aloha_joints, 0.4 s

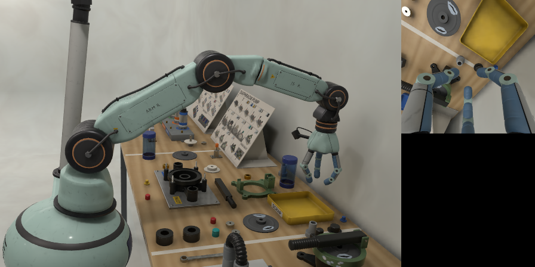R joints 8 44 55 1 74 -10, 631 -87 179, 0 1 -100, 100 3 0, 39, tips 0 -28 146, 24 14 146, -24 14 146. Torso joints 289. Base. Camera -48 -1011 641, 29 91 -30, 95 -29 5
[0.139, 0.770, 0.966, 0.023, 1.284, -0.176, 0.28, 0.000, -0.028, 0.146, 0.024, 0.014, 0.146, -0.024, 0.014, 0.146, 0.289, 0.000, 0.000, 0.000]

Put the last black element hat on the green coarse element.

[0.138, 0.768, 0.969, 0.022, 1.282, -0.176, 0.28, 0.000, -0.028, 0.146, 0.024, 0.013, 0.147, -0.024, 0.013, 0.146, 0.289, 0.001, -0.028, -0.016]
